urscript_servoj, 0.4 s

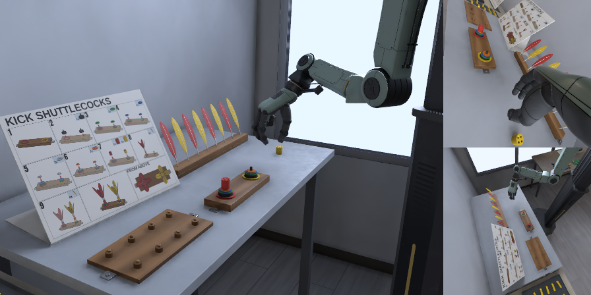R joints 7 -1 99 37 -91 -78, 466 79 921, 0 2 -100, 29 96 2, 37, tips 19 28 148, 31 84 150, 8 84 149, -13 49 80. Torso joints 832. Base. Camera -632 946 1344, 81 -49 -31, -52 -85 1
servoj([0.1304, -0.0223, 1.7302, 0.6524, -1.5807, -1.3549])
rq_move(174)
set_thumb([0.019, 0.028, 0.148])
set_index([0.031, 0.084, 0.150])
set_middle([0.008, 0.084, 0.149])
set_ring([-0.013, 0.049, 0.080])
set_torso([0.832])
set_base([0.000, 0.000, 0.0000])

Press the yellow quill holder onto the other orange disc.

servoj([0.2649, 0.1080, 1.5539, 0.6457, -1.6112, -1.4658])
set_middle([0.008, 0.085, 0.149])
set_base([0.000, 0.000, 0.0001])
